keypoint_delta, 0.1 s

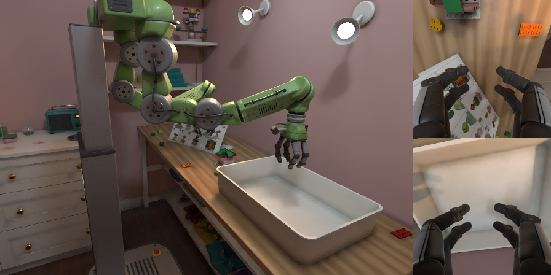R 306 347 822, 0 100 0, -35 0 94, 41, tips 18 -28 147, 18 29 147, -18 28 146, -18 -28 146. L -2 413 1374, -2 100 6, -91 1 -42, 47, tips 19 31 147, 18 -32 146, -18 -32 146, -18 32 146. Base. Camera 562, 1 31 95, 100 -3 0

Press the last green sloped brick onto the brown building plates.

R500500500501499496498499504t500500500i500500500m500499500r500500500 L456503547498501491508501492t500501500i500500500m500500500r500500500 B500500500
